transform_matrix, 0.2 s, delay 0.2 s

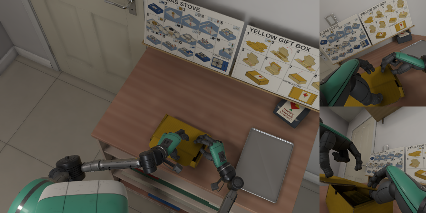R 582 -115 85, 22 88 -42, 59 22 77, 3, tips 9 38 123, 23 54 124, 6 58 124, -10 43 56, -22 42 51. L 515 -70 134, 29 -25 -92, -96 -4 -29, 64, tips 15 -7 124, 23 -87 126, 6 -86 125, -10 -40 66, -22 -39 59. Base. Camera -11 -256 1437, 44 23 -87, 44 -90 -2
right matrix: -0.775 0.593 0.219 0.582 0.418 0.220 0.881 -0.115 0.474 0.774 -0.419 0.085; gripper: 0.003; thumb: 0.009 0.038 0.123; index: 0.023 0.054 0.124; middle: 0.006 0.058 0.124; ring: -0.010 0.043 0.056; little: -0.022 0.042 0.051
left matrix: -0.039 -0.955 0.293 0.515 -0.967 -0.038 -0.252 -0.070 0.252 -0.293 -0.922 0.134; gripper: 0.064; thumb: 0.015 -0.007 0.124; index: 0.023 -0.087 0.126; middle: 0.006 -0.086 0.125; ring: -0.010 -0.040 0.066; little: -0.022 -0.039 0.059
base: 0.000 0.000 0.000

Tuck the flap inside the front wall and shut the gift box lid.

right matrix: -0.774 0.595 0.215 0.583 0.416 0.222 0.882 -0.115 0.477 0.772 -0.420 0.090; gripper: 0.000; thumb: 0.014 0.047 0.121; index: 0.022 0.053 0.124; middle: 0.005 0.051 0.121; ring: -0.010 0.044 0.055; little: -0.021 0.041 0.052
left matrix: -0.053 -0.873 0.485 0.529 -0.984 -0.037 -0.174 -0.072 0.170 -0.487 -0.857 0.111; gripper: 0.054; thumb: 0.015 -0.008 0.124; index: 0.023 -0.086 0.125; ring: -0.010 -0.040 0.065; little: -0.021 -0.039 0.059
